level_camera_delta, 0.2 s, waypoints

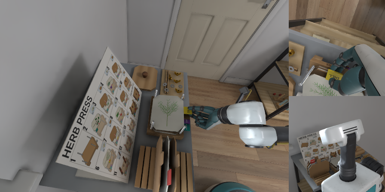R 247 524 317, -76 40 51, 41 91 -8, 14, tips 15 32 124, 24 61 126, 7 63 126, -10 40 66, -21 40 59. Base. Camera 608, 6 80 59, 100 -8 0

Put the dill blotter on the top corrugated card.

R515490498500501501501t500499500i500500500m500500500l500499500 B500500500
